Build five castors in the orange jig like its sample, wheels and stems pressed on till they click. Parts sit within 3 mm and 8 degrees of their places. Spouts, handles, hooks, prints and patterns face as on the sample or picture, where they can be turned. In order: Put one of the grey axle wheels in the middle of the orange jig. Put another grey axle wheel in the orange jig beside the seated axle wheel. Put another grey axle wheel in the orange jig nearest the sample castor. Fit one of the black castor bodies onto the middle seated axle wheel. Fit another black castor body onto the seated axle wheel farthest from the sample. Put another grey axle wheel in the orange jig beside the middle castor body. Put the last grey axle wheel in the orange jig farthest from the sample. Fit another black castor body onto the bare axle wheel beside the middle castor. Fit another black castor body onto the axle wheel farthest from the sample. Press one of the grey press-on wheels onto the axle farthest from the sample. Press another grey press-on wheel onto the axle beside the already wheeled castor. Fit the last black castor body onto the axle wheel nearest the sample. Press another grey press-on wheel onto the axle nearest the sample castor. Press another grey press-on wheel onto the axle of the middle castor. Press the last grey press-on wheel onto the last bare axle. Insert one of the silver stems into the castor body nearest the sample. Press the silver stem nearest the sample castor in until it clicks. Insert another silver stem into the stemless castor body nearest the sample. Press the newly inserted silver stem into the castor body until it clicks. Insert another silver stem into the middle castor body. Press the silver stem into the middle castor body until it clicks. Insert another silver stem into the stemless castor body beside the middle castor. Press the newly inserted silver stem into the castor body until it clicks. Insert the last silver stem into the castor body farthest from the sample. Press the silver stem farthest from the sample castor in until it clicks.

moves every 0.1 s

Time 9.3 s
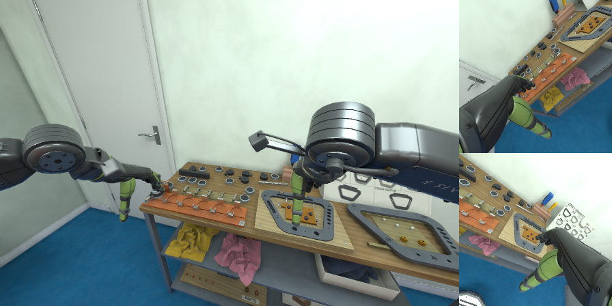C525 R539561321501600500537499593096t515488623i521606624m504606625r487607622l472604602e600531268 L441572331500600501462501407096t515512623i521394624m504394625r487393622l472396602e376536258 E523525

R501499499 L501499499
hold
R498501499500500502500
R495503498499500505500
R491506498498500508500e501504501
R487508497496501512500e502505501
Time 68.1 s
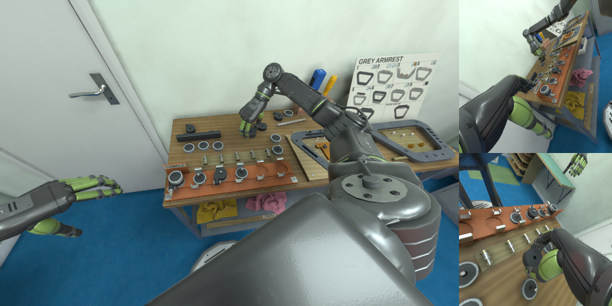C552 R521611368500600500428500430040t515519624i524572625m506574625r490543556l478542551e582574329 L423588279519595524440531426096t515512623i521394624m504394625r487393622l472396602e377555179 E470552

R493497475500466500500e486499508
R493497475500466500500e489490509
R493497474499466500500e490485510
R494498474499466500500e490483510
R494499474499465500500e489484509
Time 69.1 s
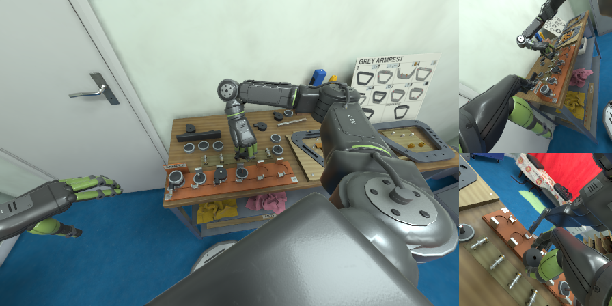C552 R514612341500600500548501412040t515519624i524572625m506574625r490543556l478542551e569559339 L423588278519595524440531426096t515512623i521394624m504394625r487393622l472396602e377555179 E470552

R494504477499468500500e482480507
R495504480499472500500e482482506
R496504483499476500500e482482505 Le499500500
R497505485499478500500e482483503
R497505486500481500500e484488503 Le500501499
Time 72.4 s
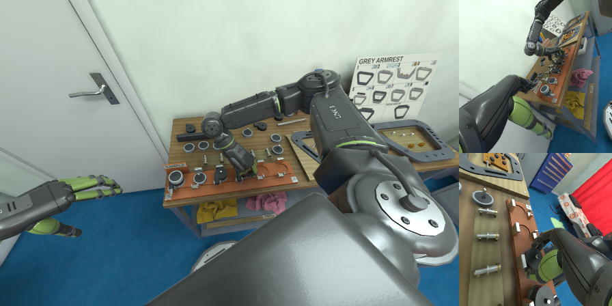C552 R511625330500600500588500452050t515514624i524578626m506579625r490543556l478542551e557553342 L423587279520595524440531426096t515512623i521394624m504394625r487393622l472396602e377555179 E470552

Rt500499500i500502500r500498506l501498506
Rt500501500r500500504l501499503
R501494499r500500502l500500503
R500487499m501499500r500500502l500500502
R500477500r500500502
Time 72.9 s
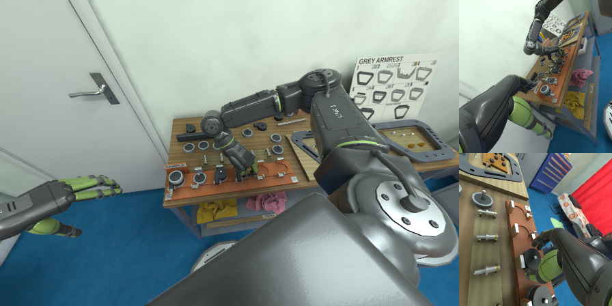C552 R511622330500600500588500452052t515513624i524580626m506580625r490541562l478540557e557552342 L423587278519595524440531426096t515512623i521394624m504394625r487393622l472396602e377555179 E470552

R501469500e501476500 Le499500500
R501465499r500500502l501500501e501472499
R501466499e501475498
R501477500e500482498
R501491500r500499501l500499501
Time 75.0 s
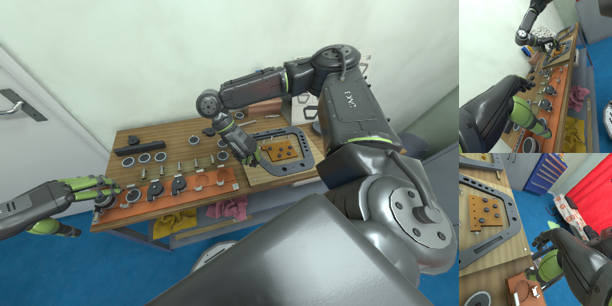C552 R510606330499600500588500452052t515514624i524580626m507580625r490540566l478539560e555539341 L422587278519595524439530426096t515512623i521394624m504394625r487393622l472396602e374554178 E470552

hold
hold
hold
hold
hold
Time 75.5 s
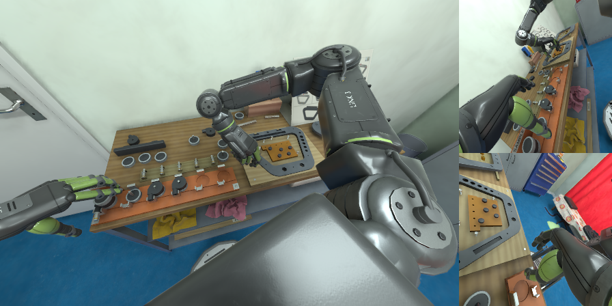C552 R511606330500600500588500452052t515514624i524580626m507580625r490540566l478539560e559539341 L423588279520595524440531426096t515512623i521394624m504394625r487393622l472396602e378554179 E470552

R505500500500500500500
hold
R500499499
hold
hold
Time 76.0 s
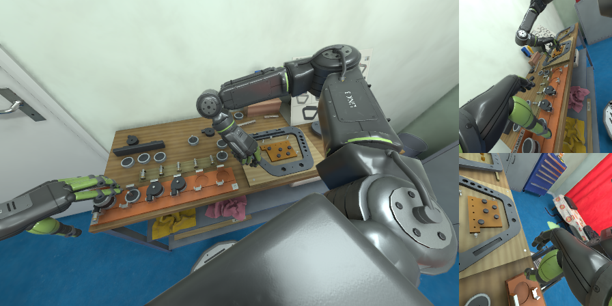C552 R511606330500600500588500452052t515514624i524580626m507580625r490540566l478539560e558539341 L423587279519595524440531426096t515512623i521394624m504394625r487393622l472396602e377554179 E470552

R496495504500505500500t500497500i500503500m500503500
R491492509500512500500
R486494512500519500500
R482498514501524500500
R479501517501529500500e489504502
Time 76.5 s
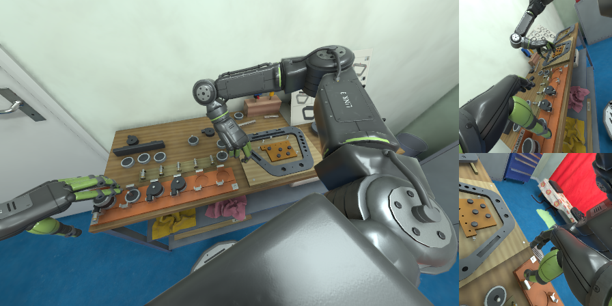C552 R504604336500600500569500427057t515511624i524583626m507583625r490540566l478539560e556540342 L423587279519595524440531426096t515512623i521394624m504394625r487393622l472396602e377554179 E470552

R477503519501533500500e489504502
R476505520501535500500e492505501
R476506519501535500500e493507501
R477506519501535500500e494507501
R476505519501534501500e495507501
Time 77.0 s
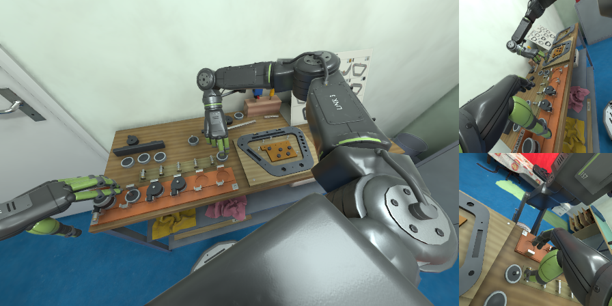C552 R491607346501600500510500401057t515511624i524583626m507583625r490540566l478539560e551543342 L423587278519595524440531426096t515512623i521394624m504394625r487393622l472396602e377554179 E470552

R477507519501534500500e495508501
R477507520501535500500e496507501
R477508519501534500500e498505500
R477508519501534501500e498505501
R477508518501534501500
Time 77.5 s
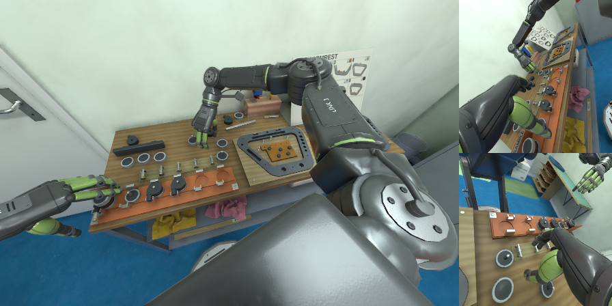C552 R477611357501600499448500414057t515511624i524583626m507583625r490540566l478539560e548546343 L423587278519595524440531426096t515512623i521394624m504394625r487393622l472396602e377554179 E470552

R477508518501535500500
R477509519501535500500
R476508519502534500500e497499500
R476509518502534500500e496497500
R477509517501533500500e493496500
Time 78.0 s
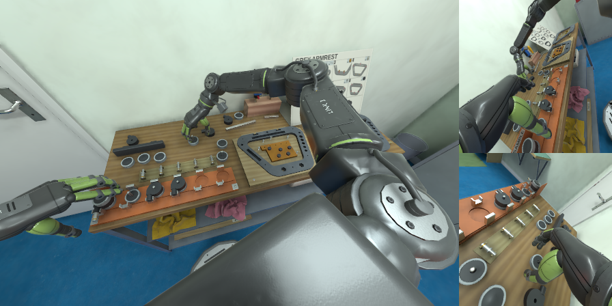C552 R464616368501600499407500463057t515511624i524583626m507583625r490540566l478539560e547547343 L423587278519595524440531426096t515512623i521394624m504394625r487393622l472396602e377554179 E470552

R480509516501531500500e492496500
R482508515501528500500e490493499
R485508512501524500500
R488506509502519500500
R494504504501512500500
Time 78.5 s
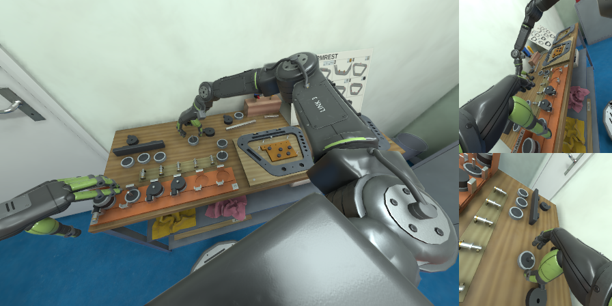C552 R456620375500600500400500505057t515511624i524583626m507583625r490540566l478539560e542544343 L423587278520595524440531426096t515512623i521394624m504394625r487393622l472396602e377554179 E470552

R499501501
hold
hold
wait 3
R502499499
hold
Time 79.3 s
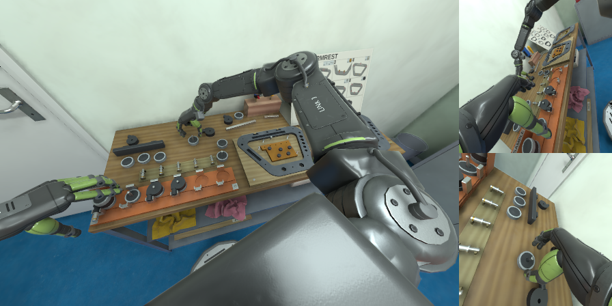C552 R456621375500600500400500509057t515511624i524583626m507583625r490540566l478539560e541543343 L423587278520595524440531426096t515512623i521394624m504394625r487393622l472396602e377554179 E470552

hold
hold
Re501506501
Re505512501
R501499499e507516501
Re507518500 Le500502501
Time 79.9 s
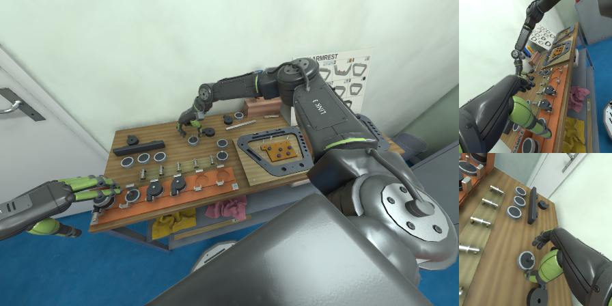C552 R456621375500600499400500509057t515511624i524583626m507583625r490540566l478539560e543548343 L423587278520595524440531426096t515512623i521394624m504394625r487393622l472396602e377554179 E470552

R501498500501500500500e506518500 Le500501502
Re506518499
Re504518499
hold
hold
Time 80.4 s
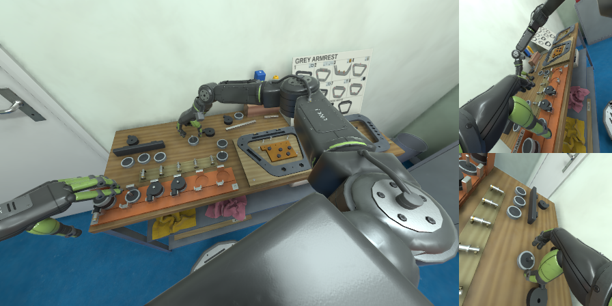C552 R456621375501600500400501509057t515511624i524583626m507583625r490540566l478539560e546556343 L423587278519595524440531426096t515512623i521394624m504394625r487393622l472396602e377555179 E470552

hold
R500513500
R501526501
R501524501
R501513501
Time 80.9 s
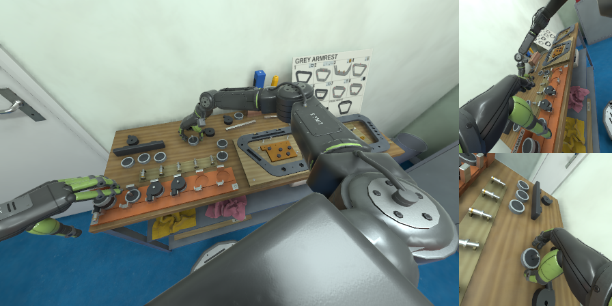C552 R456629376501600500400501509057t515511624i524583626m507583625r490540566l478539560e544561342 L423587278519595524440531426096t515512623i521394624m504394625r487393622l472396602e377555179 E470552

hold
hold
hold
Rt500507500i500494500m500494500
Rt500505500i500498500m500498500
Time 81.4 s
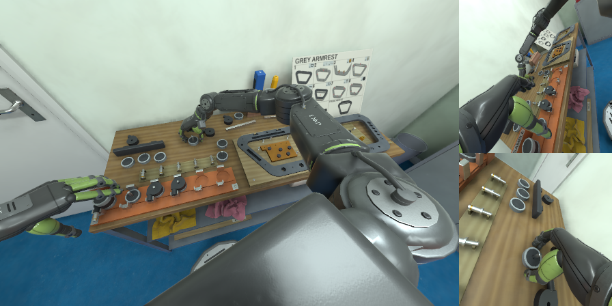C552 R456630376501600500400501509055t515512624i524582626m507581625r490540566l478539560e544562342 L423587278519595524440531426096t515512623i521394624m504394625r487393622l472396602e377554179 E470552

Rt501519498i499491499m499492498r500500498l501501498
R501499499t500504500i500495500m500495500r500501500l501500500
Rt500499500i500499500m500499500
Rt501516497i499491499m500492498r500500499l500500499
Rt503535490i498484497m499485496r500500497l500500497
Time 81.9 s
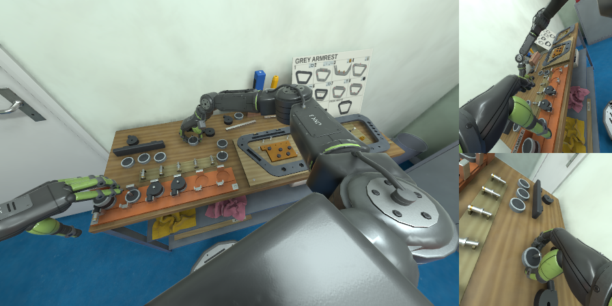C552 R456630376501600500400501509047t515516624i524578626m506578625r490541566l479539559e544562342 L423587278520595524440531426096t515512623i521394624m504394625r487393622l472396602e377555179 E470552

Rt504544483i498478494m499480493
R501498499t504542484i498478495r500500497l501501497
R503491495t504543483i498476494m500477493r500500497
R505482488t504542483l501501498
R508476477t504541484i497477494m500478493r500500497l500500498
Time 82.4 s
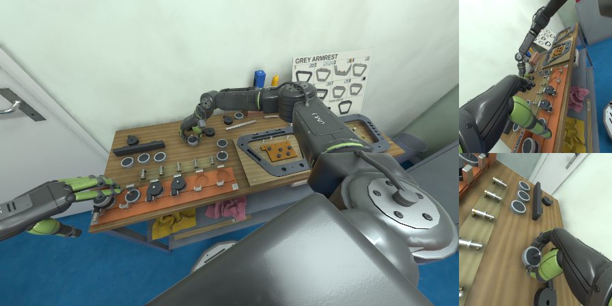C552 R457627373501600500400501509042t515520624i525576625m506577625r490541561l479540555e547559342 L423587278520595524440531426096t515512623i521394624m504394625r487393622l472396602e377554179 E470552

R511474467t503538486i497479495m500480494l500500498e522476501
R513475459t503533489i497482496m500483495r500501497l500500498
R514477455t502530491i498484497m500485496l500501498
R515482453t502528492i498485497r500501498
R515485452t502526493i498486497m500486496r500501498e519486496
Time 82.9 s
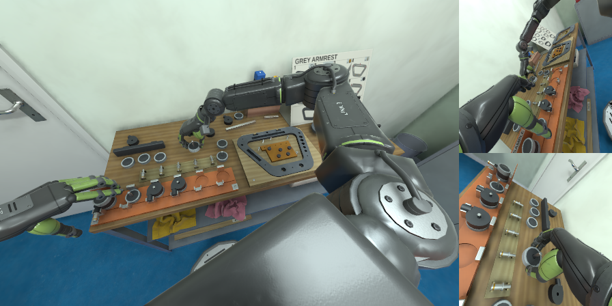C552 R463616352500600501400500509042t515520624i525576625m506577625r490541557l478541552e560548342 L423588278520595524440531426096t515512623i521394624m504394625r487393622l472396602e377555179 E470552

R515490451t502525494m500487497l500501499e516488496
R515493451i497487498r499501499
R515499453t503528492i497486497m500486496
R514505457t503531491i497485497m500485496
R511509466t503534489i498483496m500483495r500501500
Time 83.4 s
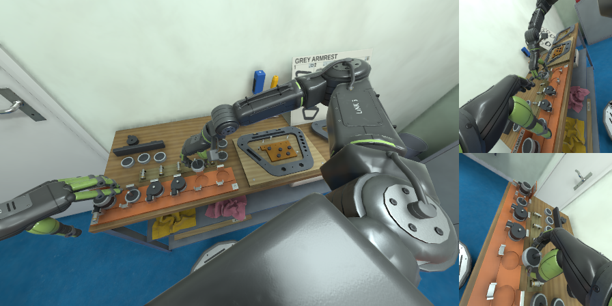C552 R471614327500600500400500508042t515519624i524576625m506577625r490542556l478542551e567546340 L423587279520595524440531426096t515512623i521394624m504394625r487393622l472396602e377555179 E470552

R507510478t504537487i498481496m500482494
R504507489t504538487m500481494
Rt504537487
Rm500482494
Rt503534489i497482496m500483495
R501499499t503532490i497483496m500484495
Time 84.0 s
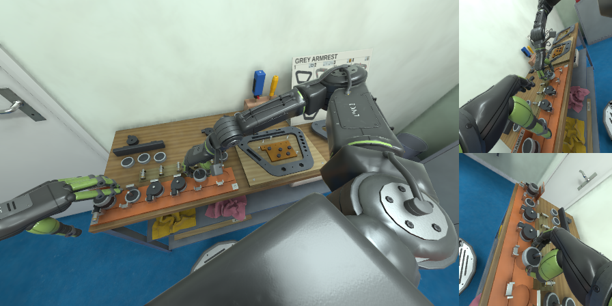C552 R472617321501600500400501508042t515520624i524576625m506577625r490543556l478542551e568549340 L423587279520595524440531426096t515512623i521394624m504394625r487393622l472396602e377555179 E470552

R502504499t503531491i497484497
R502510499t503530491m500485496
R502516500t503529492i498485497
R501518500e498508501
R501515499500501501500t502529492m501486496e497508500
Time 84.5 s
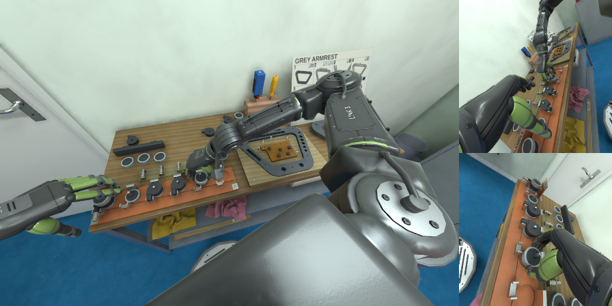C552 R473624322501600500400501508042t516520624i524576625m505576625r490543556l478542551e567552340 L423587279519595524440531426096t515512623i521394624m504394625r487393622l472396602e377555179 E470552

R500509499
R501506499
R501504500t502531491i498484497m500485496
hold
Rt502532490i498483496m500484495
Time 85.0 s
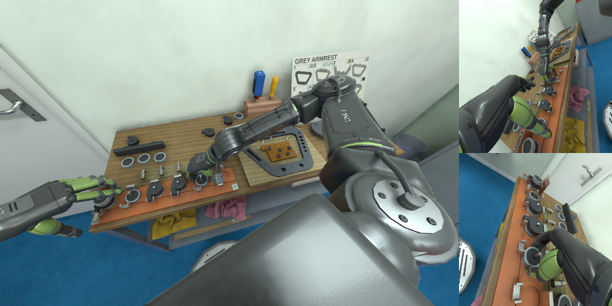C552 R473628322500600500400500509042t515520624i524576625m506577625r490543556l478542551e567555340 L423588279520595524440531426096t515512623i521394624m504394625r487393622l472396602e377555179 E470552

Rt502533489i498482496m500483495
hold
Rt502526493i498487497m500487496
Rt500509499i499496500m500496499
Rt500499500i500501500m500501500
Rt500497500i500503500m500503500
Rt500495500i500504500m500504500
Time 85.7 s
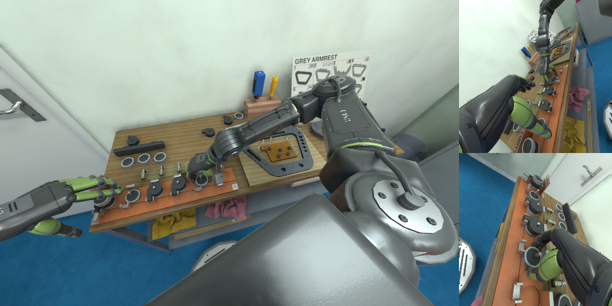C552 R473628322500600500400500509048t515517624i525579625m506579625r490543556l478542551e567555340 L423588279519595524440531426096t515512623i521394624m504394625r487393622l472396602e377555179 E470552

hold
Rt500496500m500501500r500499501l500499501
Rt500498500i500499500m500499500r500500503
R501498499r500499504l501498505
R501490499t500501500i499499500m501499500r500497504l501499503
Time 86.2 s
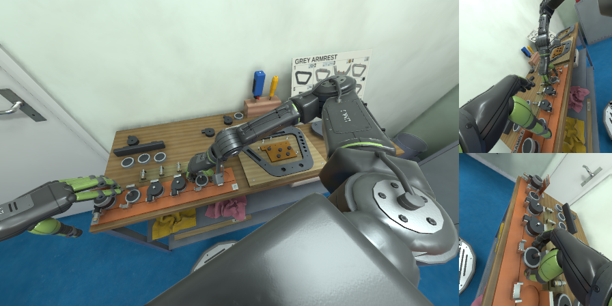C552 R473627321500600500400500509053t515513624i524580626m506580625r490542559l478540554e567555340 L423588279519595524440531426096t515512623i521394624m504394625r487393622l472396602e377555179 E470552

R501481501t500501500r500498506l501499506
R503472505500502500500
R507470511500506500500t500497500i500503500m500503500r500500504l500499504
R515479523500510500500l500500502
R522493534500513500500i500502500l500500501
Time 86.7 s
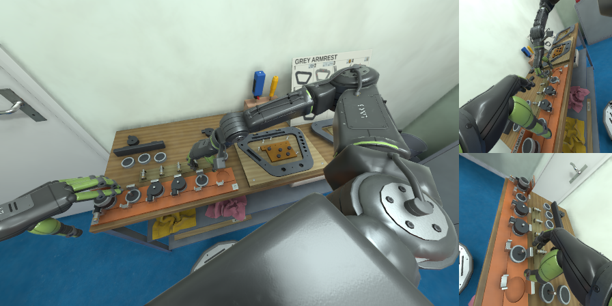C552 R477616329500600500402500520057t515511624i524583626m506583625r490540565l478539559e573548338 L423588279520595524440531426096t515512623i521394624m504394625r487393622l472396602e377555179 E470552

R524503540500515500500r500500501e524498490 Le499500500
R524507540500515500500
R523509537500514500500
R521509533500513500500
R516508526501510499500
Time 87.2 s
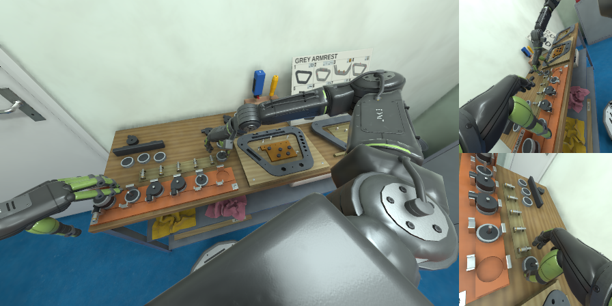C552 R489619349499600499410500544058t515511624i524583626m506583625r490540566l478539559e584549333 L423587279520595524440531426096t515512623i521394624m504394625r487393622l472396602e377554179 E470552

R512506518501507499500
R506502509500504500500
hold
R501499500
hold
R501502499
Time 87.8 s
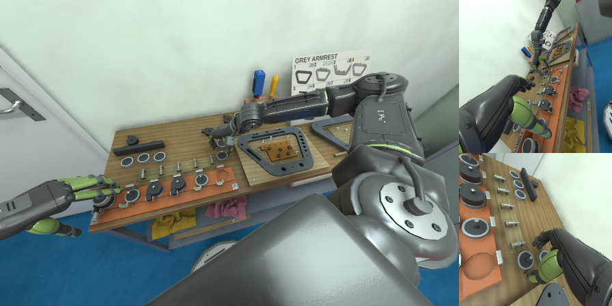C552 R491621353500600499413500549058t515511624i524583626m506583625r490540566l478539559e585550332 L423587279519595524440531426096t515512623i521394624m504394625r487393622l472396602e377554179 E470552

R500514499
R499527500
R500525500
R500515500501500500500
R501505499
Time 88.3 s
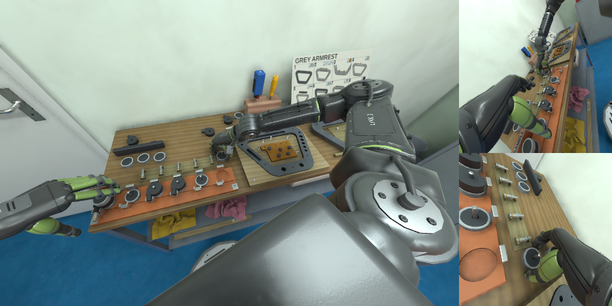C552 R491631353500600500413500549058t515511624i524583626m506583625r490540566l478539559e583554333 L423587279519595524440531426096t515512623i521394624m504394625r487393622l472396602e377554179 E470552

hold
hold
Rt500506500i500494500m500494500
Rt500504500i500498500m500498500
Rt500507500i500497500m500497500r500500499l501500499
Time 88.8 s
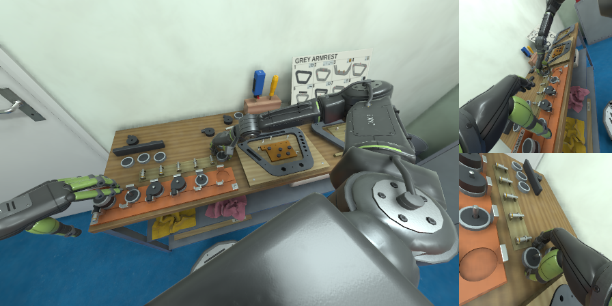C552 R491631353500600500413500549051t515514624i524580626m506580625r490540566l478539559e583554333 L423587279519595524440531426096t515512623i521394624m504394625r487393622l472396602e377554179 E470552

Rt500508499i500496499m500496499r500500498l501500498
Rt500509499i500495499m500495499r500500497
Rt500509499i500494500m500494499l500500498
R500497500t501510499i500494500m500494499r500501498
R500489500500499500500t501512498i499493500m500493499e501493500
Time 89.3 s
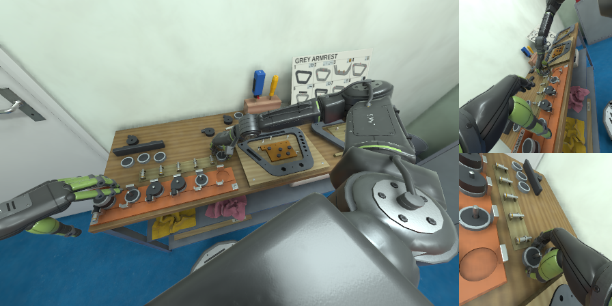C552 R491630353500600500413500549044t515518624i524577625m506577625r490540563l479539557e583554333 L423587279519595524440531426096t515512623i521394624m504394625r487393622l472396602e377554179 E470552

R500480498500498500500t501514498i499493499m500492499r500501499l500501499e501487500
R501470491500493500500t501516497i499492499r500500499
R501465483500488500500t501517497i499491499m500491498
R502468471500484500500
R503477461499483500500t501519496i499491498m500490497r500500499l500500499
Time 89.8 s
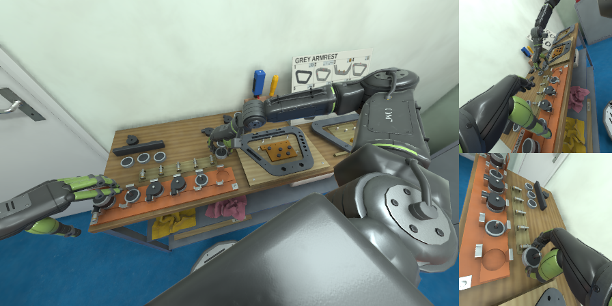C552 R491615344500600501405500531044t515518624i524577626m506577625r490541562l478540556e587547331 L423587279519595524440531426096t515512623i521394624m504394625r487393622l472396602e377554179 E470552

R503490457499484500500t501520495i499490498
R503500459500485500500t502522495r500501499
R502507467500488500500
R502509478499492500500t502523494i499489498m499489497r500501499l501500499
R501506488499495500500t502524494i499488498m499488497
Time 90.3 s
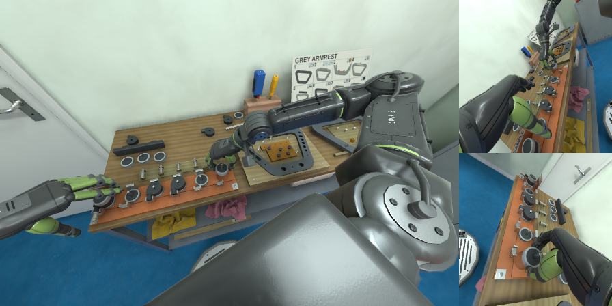C552 R492617327501600500400501509043t515519624i524577625m506577625r490542560l479540555e590548330 L423587279519595524440531426096t515512623i521394624m504394625r487393622l472396602e377554179 E470552

Rt502526494i499487498
Rt502526493m500487496r499500499
Rt502528492i498486497m500486496
hold
Rt502529492i498485497m500485496r500500499l500500499
R500499500t502530491i499484497
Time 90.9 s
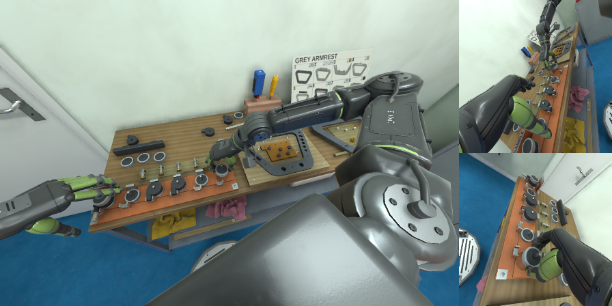C552 R492617327501600500400501509043t515519624i523576625m506576625r490542559l479540554e589548330 L423587279519595524440531426096t515512623i521394624m504394625r487393622l472396602e377554179 E470552

Rt502532491m500484496
R500499500t502533490i498483497m500484495r500501499l500501499
hold
Rt503535488i498482496m500482494r500501499
Rt504536488
R501502499i498481496r500500499l500500499
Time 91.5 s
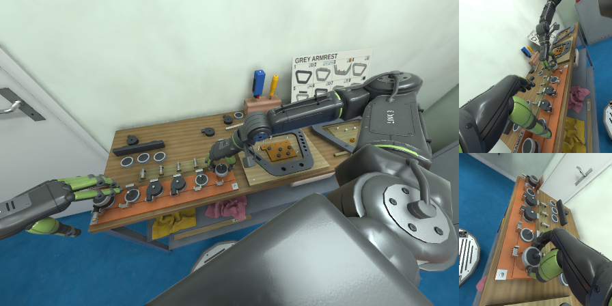C552 R492617327501600500400501509042t515519624i524576625m507577625r490543558l478541553e589548330 L423587279519595524440531426096t515512623i521394624m504394625r487393622l472396602e377554179 E470552

R503507499t504537487m499481494r500500498
R504513499t503535488i498482496m499482494e500503501
R502517500t503534489m499483495r500501499e498503502
R501517500t503532490i498483496l501501499
R500513499m500484495
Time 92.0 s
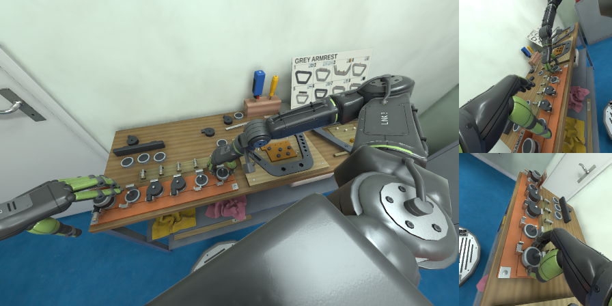C552 R493625327501600500400501509042t515520624i524576625m506576625r490543556l478542551e588550330 L423587279519595524440531426096t515512623i521394624m504394625r487393622l472396602e377554179 E470552

R500507499t503530491i498484497
R501504500m500485495
R501502500i498485497
Rm500485496
hold
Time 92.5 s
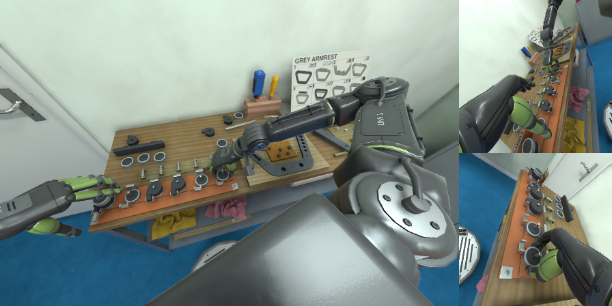C552 R493627327500600500400500508042t516519624i524577625m506577625r490543556l478542551e588551331 L423587279519595524440531426096t515512623i521394624m504394625r487393622l472396602e377554179 E470552

hold
Rt501516497i499492499m500492498
Rt500499500i500499500m500499500
Rt500498500i500502500m500502500
Rt500496500i500504500m500504500
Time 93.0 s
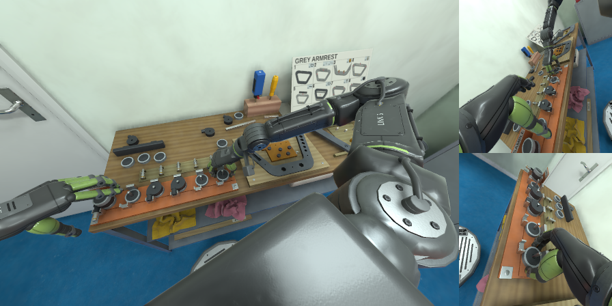C552 R493627327501600500400501508047t516517624i524579626m506579626r490543556l478542551e588551331 L423587279519595524440531426096t515512623i521394624m504394625r487393622l472396602e377554179 E470552

Rt500496500i500504500m500504500
hold
R500494499t500497500i500499500m500499500r500499502l500499501
R500483499r500498506l501498505
R498474506500505501500t499500500r500499504l500498504
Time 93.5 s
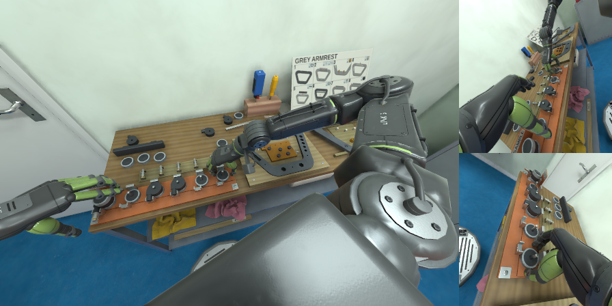C552 R493623327500600500400500509053t516513624i524580626m506580626r490541560l479540554e588550330 L423587279519595524440531426096t515512623i521394624m504394625r487393622l472396602e377554179 E470552

R495470518500514500500r500497504l501498504
R491475531501522500500t500498500i500503500m500503500r500498504l501498503
R487486542501526500500l501499503e485494509
R484496549500528500500l500500502
R484501550500528499500t500499500r500500502
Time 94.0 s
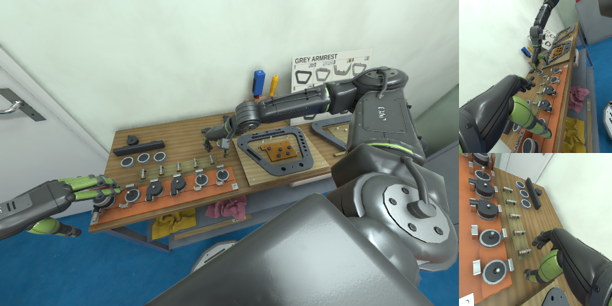C552 R486615348500600499414500551057t515511624i524583626m506583625r490539564l479539558e584547333 L423587279519595524440531426096t515512623i521394624m504394625r487393622l472396602e377554179 E470552

R485504549501528499500r500501501l500500501
R486506549502528500500r500501501l500500501
R486508549501528500500e466504513
R486509548501528500500e462503513
R486510547501527499500
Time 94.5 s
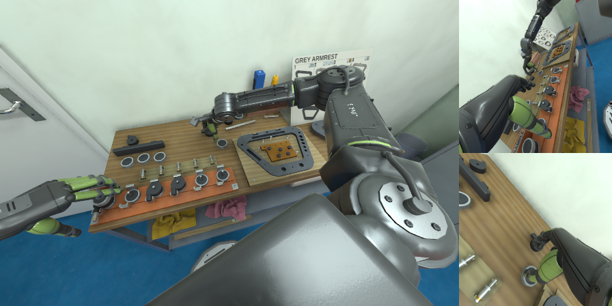C552 R479618371500600499446500584057t515511624i524583626m506583625r490540566l479539559e567549340 L423587279519595524440531426096t515512623i521394624m504394625r487393622l472396602e377554179 E470552

R486512545501526499500
R488510538501522500500
R492510528501517500500
R496507517501511500500
hold
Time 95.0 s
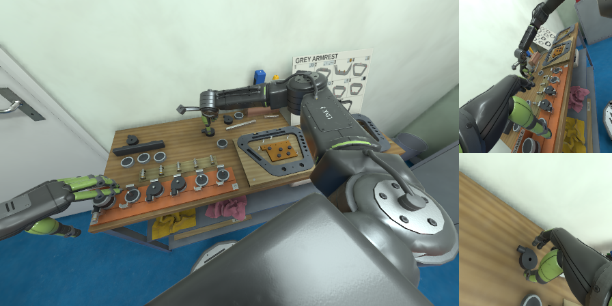C552 R473623390500600499481501598057t515511624i524583626m506583625r490540566l479539559e550554343 L423587278519595524440531426096t515512623i521394624m504394625r487393622l472396602e377554179 E470552

R501499501501501500500
hold
hold
R501510500
R501520500500499500500
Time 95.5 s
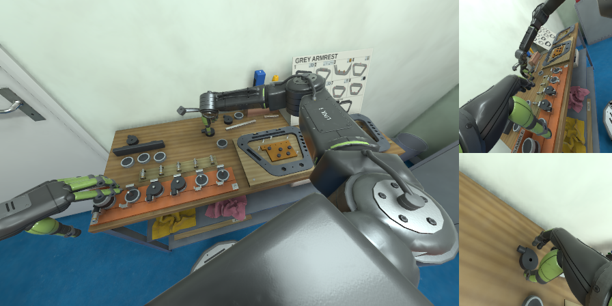C552 R473626390500600500481500598057t515511624i524583626m506583625r490540566l479539559e549555343 L423587278519595524440531426096t515512623i521394624m504394625r487393622l472396602e377554179 E470552

R501519500
R500509500t500506500i500494500m500494500
R500503499t500512500i500488500m500488500e497499500
Ri500488500
Rt500510499i499496499m500496499r500500499
